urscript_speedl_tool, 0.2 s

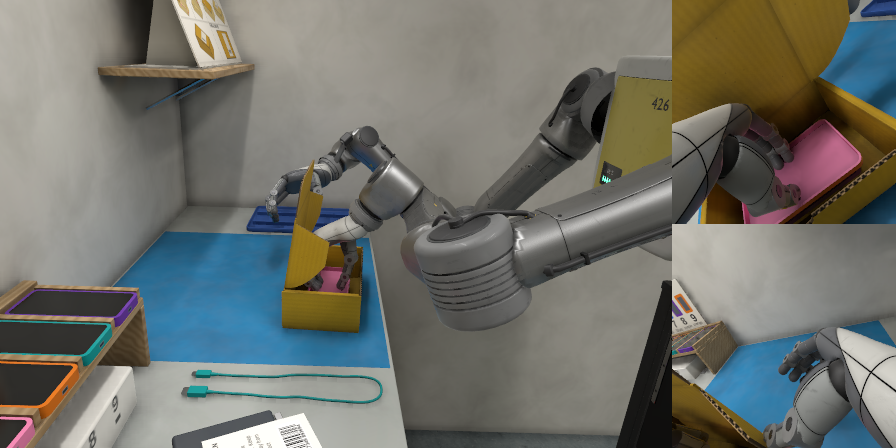R -80 336 989, -6 58 -82, -100 0 8, 63, tips 12 13 134, 25 92 135, 6 92 135, -11 93 131. L 1 421 832, 0 100 0, 99 0 -17, 26, tips 15 -29 134, 25 -72 135, 7 -72 135, -11 -72 132. Base. Camera 1316, 1 34 94, 100 -3 0

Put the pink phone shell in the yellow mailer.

speedl(in_tool([0.012, -0.032, 0.005, 0.00, 0.00, 0.00]), a=5) # right
rq_move(91) # right
set_thumb([-0.004, -0.006, 0.000]) # right
set_index([0.000, 0.000, 0.000]) # right
set_middle([0.000, 0.000, 0.000]) # right
set_ring([0.000, 0.000, 0.000]) # right
speedl(in_tool([0.000, 0.000, 0.000, 0.00, 0.00, 0.00]), a=5) # left
rq_move(194) # left
set_thumb([0.000, 0.000, 0.000]) # left
set_index([0.000, 0.000, 0.000]) # left
set_middle([0.000, 0.000, 0.000]) # left
set_ring([0.000, 0.000, 0.000]) # left
set_base([0.000, 0.000, 0.00])
